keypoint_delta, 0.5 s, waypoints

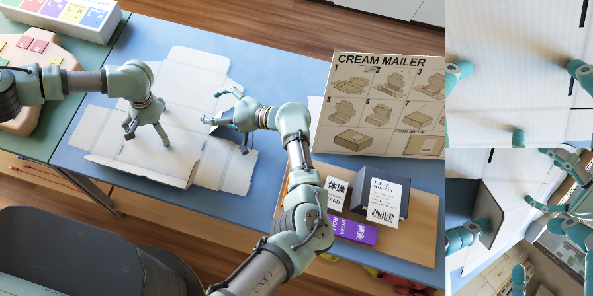R -13 830 474, -77 50 39, -45 -87 23, 75, tips 0 -47 146, 39 22 146, -39 23 146. L -198 905 461, 1 100 -1, -98 1 -18, 122, tips 0 69 147, 58 -33 148, -61 -36 147. Base. Camera 921, 1 92 40, 100 -1 0

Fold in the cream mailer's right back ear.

R441516519491491504501495500t500502500i500500500m500500500 L498518496514499504483502500t500493501i501498501m507507502 B500500500
